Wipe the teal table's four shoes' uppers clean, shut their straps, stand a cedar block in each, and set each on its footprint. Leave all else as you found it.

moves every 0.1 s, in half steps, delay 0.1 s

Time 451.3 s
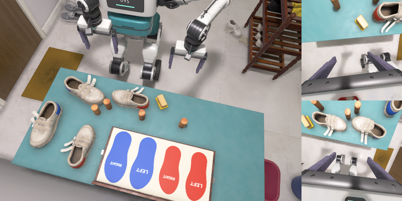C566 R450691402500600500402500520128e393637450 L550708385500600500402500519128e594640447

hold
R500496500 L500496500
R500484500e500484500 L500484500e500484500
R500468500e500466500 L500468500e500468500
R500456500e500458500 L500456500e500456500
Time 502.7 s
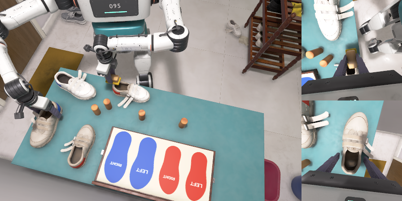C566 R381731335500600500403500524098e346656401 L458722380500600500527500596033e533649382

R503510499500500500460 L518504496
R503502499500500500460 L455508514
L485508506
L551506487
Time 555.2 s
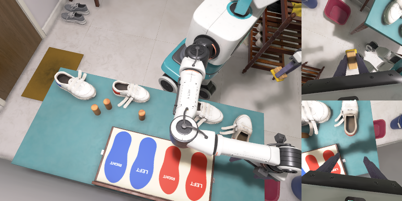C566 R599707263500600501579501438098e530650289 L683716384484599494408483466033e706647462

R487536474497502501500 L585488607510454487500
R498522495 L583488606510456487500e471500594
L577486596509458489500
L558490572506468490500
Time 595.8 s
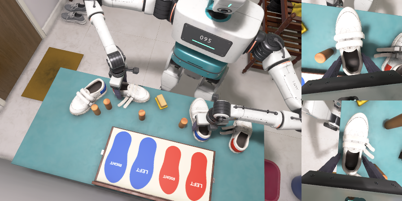C566 R470737372500600500474500403091e445647438 L572736315500600501600500501076e646663302

R500500500500500500460
R500500500500500500460
hold
R500500500500500500460
R500500500500500500490
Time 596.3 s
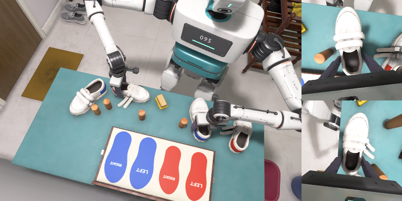C566 R470737372500600500474500403069e445647439 L572736315500600501600500501098e646663302

R500500500500500500490 L500500500
R500500500500500500490
hold
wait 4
R500478500 L500480500
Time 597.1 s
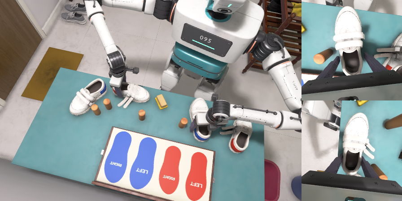C566 R470737372500600500474500403069e445647439 L572736315500600500600500501099e646663302

R500454500 L500454500
R501420498 L500422500
R505396496499498497500e504488509 L498396499500500500460e501450498
R521388487493486492500e505472519 L496384500505498503460e500444500
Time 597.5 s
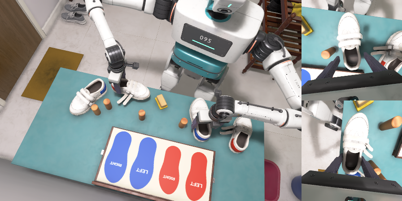C566 R470724371500600500474500403069e445645441 L572724315500600500600500501099e646659302

R540398477484472484500e507472520 L486386501514492508460
R563428462472456477500e505492519 L462402506536482518500
R578464450465446473500e499512518 L435420509561470527460
R583484446457442474500e499518518 L419444510576466529460
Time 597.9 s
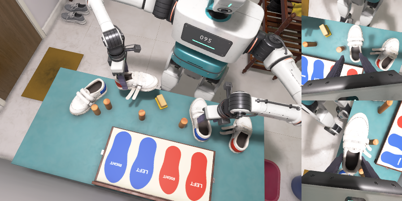C566 R481706365514598486498486401069e446641445 L566701316489598518599509511055e647650302

R585488447452442475500e499524518 L415460508581466527473
R587488448447444480500 L420464508581468523500
R585486447445448483500 L426466505578472521500
R581486449443452487500 L443474503558480514500
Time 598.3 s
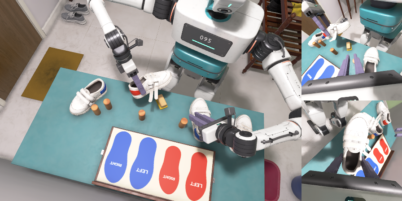C566 R499703354539585465534451420069e446645448 L549691317463568564590510542017e643658301

R575486452444458489500 L465482501539488508500
R557488468456470493500 L483490502519494504500
R535492478471482495500
R518496489486490497500 L500500500500500500500
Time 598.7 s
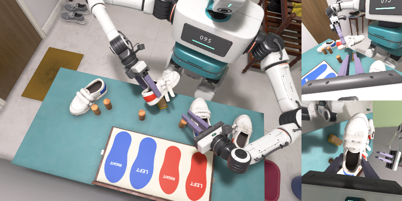C566 R513700345555567450548426453069e445650447 L542688317455548575586503550017e639666301

hold
hold
hold
L487514523
L475528545
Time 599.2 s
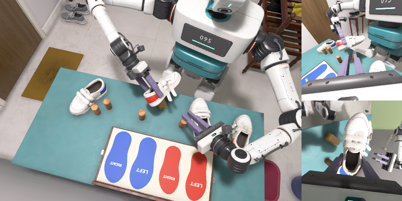C566 R514700344558564450549424458069e445651447 L542688317455548575586503550017e639666301

L469536556e493514501
L468536558
L467534559
L468528558
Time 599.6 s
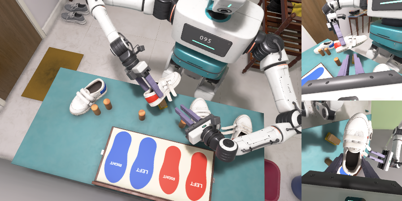C566 R514700344557565450549424458069e445651447 L536695328455548575586503550017e637669301

R502500501504500505500 L477496542499500502500
R501502503510500510500 L490464526497500505500
R501502503518500517500e499466461 L499446513493498508500e511472497
R496502503521500523500 L506444510493498508500e520468497
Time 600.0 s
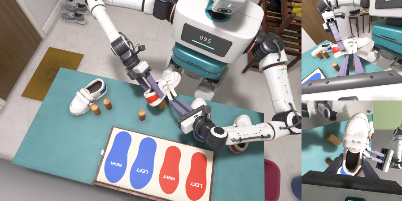C566 R514700345555568452552427455069e445650445 L531694338454548575586505550017e635671301

R495502502522500526500 L504448518493496508500
R496502503524500527500 L500456528493496508500
R496500503524500527500 L493464537495496509500
R495500504524502527500 L487474543495496509500
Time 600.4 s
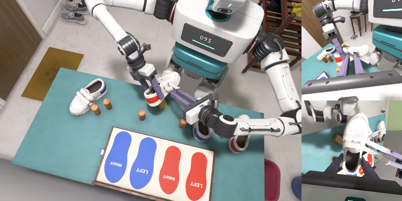C566 R514701345540584465564446445069e446640432 L532683342449549571585512552017e639665301

R495500504524502527500 L481488547493494508500
R495500504524500527500 L477502549493492508500
R495500504525500525500e539450430 L476516544495492509500
R497500505525500525500 L476524535495492509500
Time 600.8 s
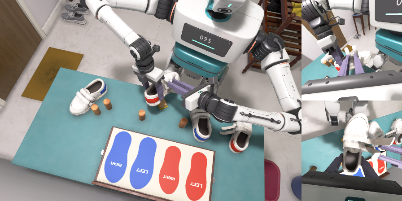C566 R512701346521596481572472437069e451630417 L528680352443549566581520555017e639664301

R498498503523500524500 L482524524496492507500
R498498503521500523500 L487520515497494505500e503498499
R497498501513500514500 L489514515497498501500
L490508517497502496500
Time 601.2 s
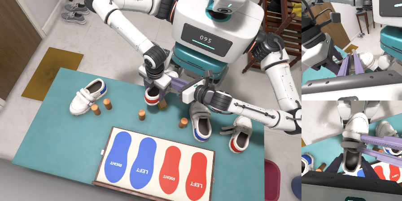C566 R512701347504600496575494434069e460621402 L524685357438548562577525558017e638665301

R499498502 L488510518500502496500
L491510509
L503488495
L515462481
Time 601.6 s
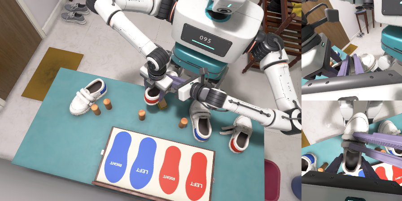C566 R511702347500600500575500434069e461621401 L521687361439549562578525558017e634664300

L530438466
L540432461
L528454474
L509482491
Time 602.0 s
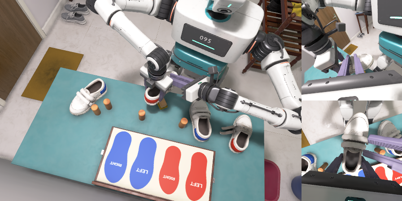C566 R512701347500600500575500434069e461621401 L526677356438550561578525558017e640660301

hold
hold
R495500502500488500500 L517510491493504501500e517492503
R486502504500474500500 L539522476483508497540
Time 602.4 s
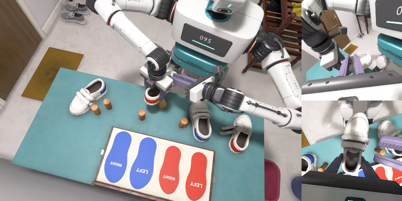C566 R512701347500600500575500434069e461621401 L528673354439550561578525558017e641660301

R477506508501456498500 L567538457471512495540
R471508511503438499500 L591550443462518495540
R465508513500430500500 L602556436458522493540
R464508512500428500500 L606558433457524492540e564488525
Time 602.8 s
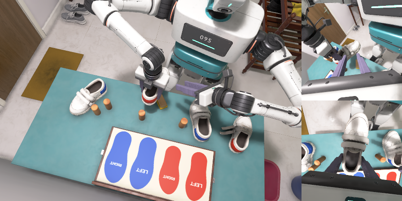C566 R507703348500600500592500462069e458624404 L542681345445563555583533545051e651658303

R462510511500426500500 L606558433456526489500e559484526
R464514512502426501500 L607556432457528487500
R464526512502426501500e483522522 L608554430459528486500
R464540512501426498500e483528522 L610556431462530486500
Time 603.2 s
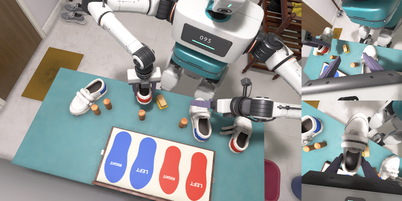C566 R499705351500600500599500516069e453630410 L564693331459582541591537517091e665657309

R464550512501426498500 L610556431463532484500
R466556511500432500500 L608554430462532481500
R478570506501456503500 L608552430465532480500
R492580502502482501500 L610552431466534479500
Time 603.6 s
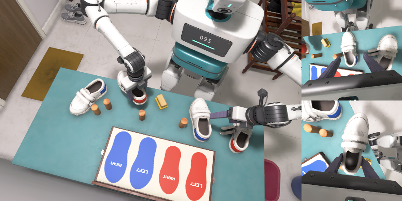C566 R491716353501600500576499565069e449638415 L588705316476594524595528486091e676657317

R500566500500494500500 L604550432469532478500
R500540500 L596544439473530478500
R499518502 L572532453480522482500
L546522471488514489500
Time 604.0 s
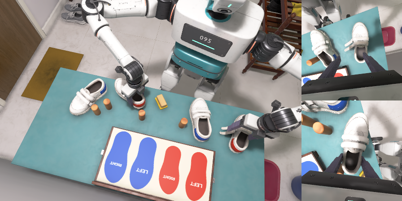C566 R490730353501600500570500571069e448644414 L610715302494600506591507459091e684657324

L522510485494508494500
hold
hold
R500498500502500501500
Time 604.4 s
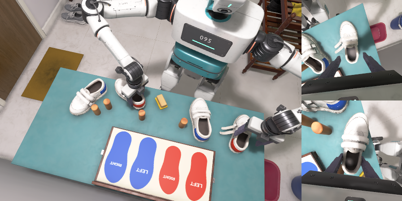C566 R490731353501600500570500571069e448645414 L617718297500600500588500453091e686657326

hold
R500500500 L498502499
R500514500e503496495 L498514499
R500528500e502506492 L500528500500498500500e501498503
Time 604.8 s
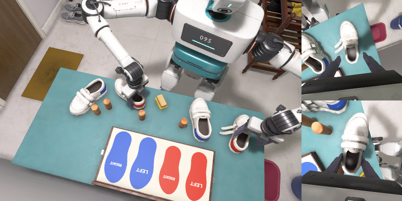C566 R490731353500600500570500571069e448645413 L617718297500600500588500453091e686657326

R500530500e498514495 L501546498
R500524500e501508494 L499560497
Re500506496 L500566500
R500502500 L502554501
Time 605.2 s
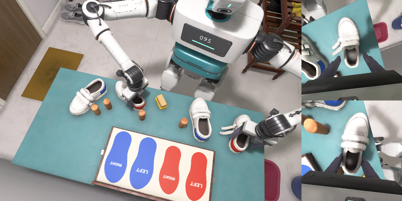C566 R490737353500600500570500571069e448646412 L617730297500600500589500453091e686658326

L499538502
L499524502
L500510500
hold
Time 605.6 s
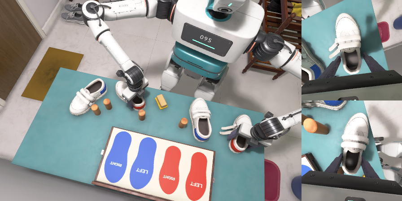C566 R490737353500600500570500571069e448647412 L617737297500600500589500454091e685659326

hold
R500500500500500500522 L500500500500500500460
L500500500500500500460
L500500500500500500460
L500500500500500500460
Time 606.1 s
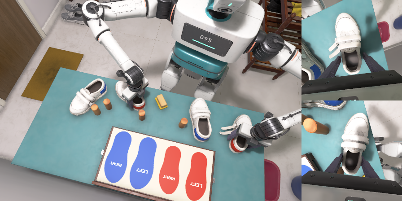C566 R490737353500600500570500571069e448647412 L617737297500600500589500454090e685659326

L500500500500500500460
L500500500500500500490
L500500500500500500490
L500500500500500500490
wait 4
R500482500 L500480500
R500460500 L500454500
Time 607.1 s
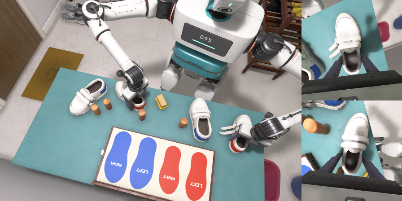C566 R490737353500600500570500571091e448647412 L617737297500600500589500454069e685659326

R503430499500502500500 L500420500
R505408496500510496460e504460514 L498394499
R515400485502532485460e505462512 L492382502501500503500
R525408475506556473460e505470507 L481382505503498506500
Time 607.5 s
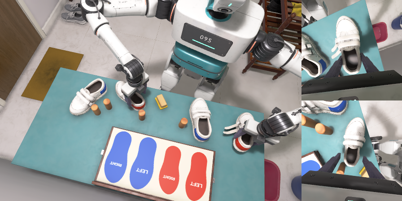C566 R490723353501600500572499569091e448641414 L616721297500600500589500454069e686657326

R532434467511574467500 L455394511506496517500
R538458461516582463460 L424410517511494529500
R540470458524582461460 L391440526516492541500
R540470458529582461467 L367470533520490550500
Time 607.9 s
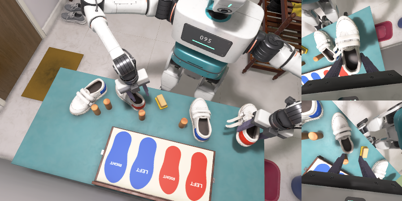C566 R497708346524597501594476524050e449638414 L607698300487599504589514456069e683654323

R539470460535580462500 L359498535523488554500
R538468461540576461500 L360514536523488554500
R537466459547572462500e509506471 L364522534523490554500e495520493
R537466459551570462500e510504474 L375524531523492549500
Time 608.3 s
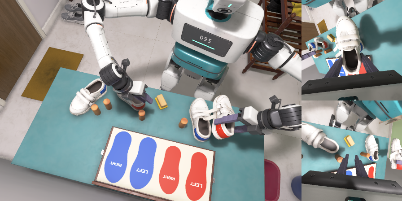C566 R506701337553585502578452460017e450640409 L578696307450585516580552469069e680657320

R536466460555566462500 L408520522518494538500
R535466462561562461500 L441512515511496525500
R535466462564554463500 L473506508
R531468465560546467500 L492504502
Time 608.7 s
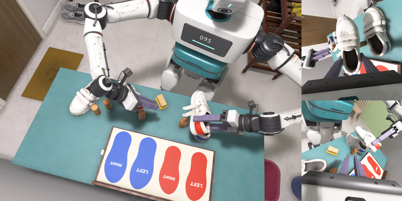C566 R513693329576565501532465412017e453642402 L557700312428566523563576480068e677661318

R522476473546532475500
R513486485529518484500
R507494492516508493500 L500500500502498501500
hold
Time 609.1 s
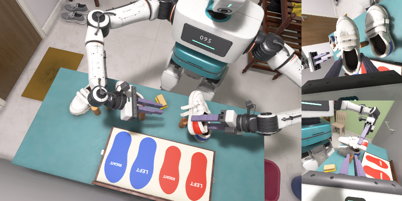C566 R518688323587549501504495400017e456645396 L556700312427565523562576481068e677662318

L502498501
hold
hold
hold
R527514501 L502500501508510498500
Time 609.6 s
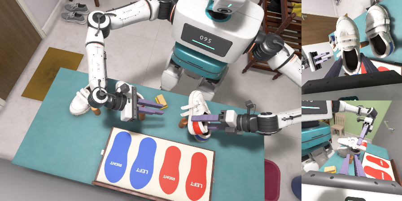C566 R519688322588548502503498400017e456646396 L556700312427564522562577482068e677662318

R552528502 L501500503514518496500
R564536501 L501498503510512499500
R565538502
R569534504e509508484 L502498501500500500500
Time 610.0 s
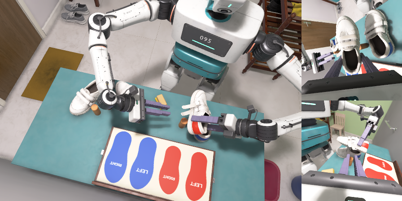C566 R528693322587548502503498400017e456647395 L556700313430564532561577481068e674663316

R567526503e510500487 L500500500501500498500
R549496502498502499500 L500502500499500493500
R527464506496502500500 L502500501497500485500
R511444509490502501500 L502500501495500476500
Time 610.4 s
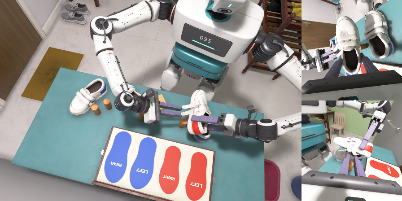C566 R541697323587548501503497400017e458648392 L556700313432565532563575481069e673663315

R509444509488502500500 L501502498491500472500
R515448511488502500500 L502504497489498466500
R523454513490504501500 L504502497490500465500e445470467
R535464515490504501500 L505500498490500465500
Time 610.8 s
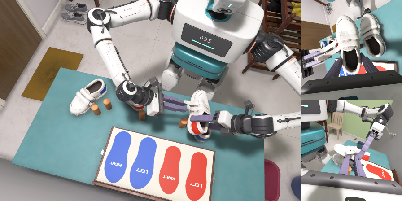C566 R544686325587549496501489401017e456642397 L557701312447580528577559476069e665660310

R543474513488504500500 L505500498490500465500
R550488509488506500500 L505500498490500465500
R552502506491508500500 L505500498489500466500
R549514502491508500500 L505500498489500466500
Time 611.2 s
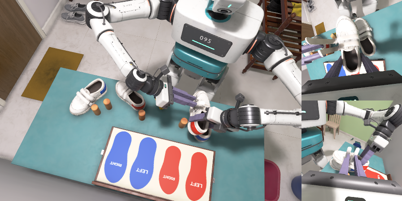C566 R553680328586549488497481402017e456637399 L558701312470593521590535472068e652653303

R542524498491508500500 L505498498489498466500
R530526496493508501500 L505498498491498467500
R520520497495506502500 L505498498492500470500
R519512499498502503500 L503498499495500481500
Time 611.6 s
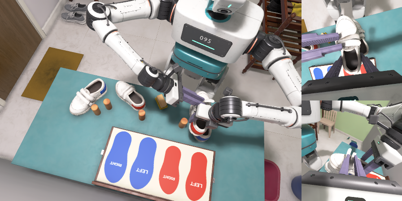C566 R561684328585548481492476403017e457637398 L559701312492599513595512471068e637648300

R522510501503498504500
R522512498
R514510496
R495488502
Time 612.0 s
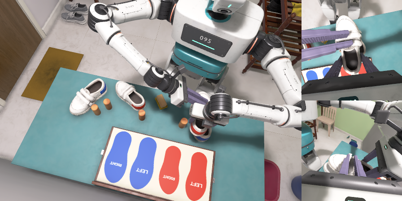C566 R566687327584550480492475403017e459636394 L560701311503599510596500471069e632646300

R475460504
R456436510
R448430512 L500498500
R463452509
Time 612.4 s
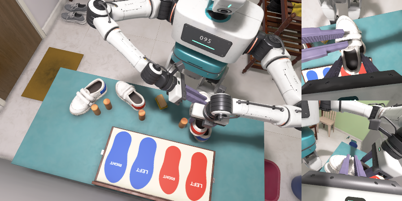C566 R562680328584550480492475403017e457633399 L560701312503599510596500471068e632646300

hold
R500500500
hold
hold
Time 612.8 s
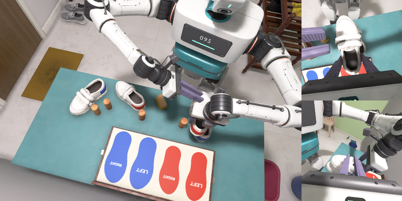C566 R557674329584550480492475403017e456631403 L560701311503599510596500471068e632646300

hold
R478508502504502505500 L509500491501488498500
R454518504510504510540 L519500479499472497500
R421532506516508516500 L532498463497450496500e537492504
R394542509522512522500 L542496450497432494500e544490507
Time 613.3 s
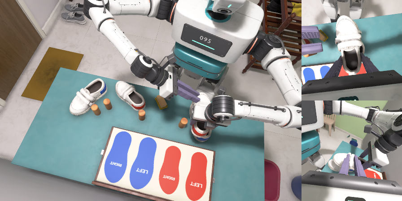C566 R552676330582554481491478403017e455630405 L561701309503599510598499481068e634646300

R380548510525516525500 L547496444495422493500e548492509
R374550512526516528500 L550498443495420493500
R372548511525516530500 L550498443496422495500
R374548512524518532500e506476515 L550500443496422495500
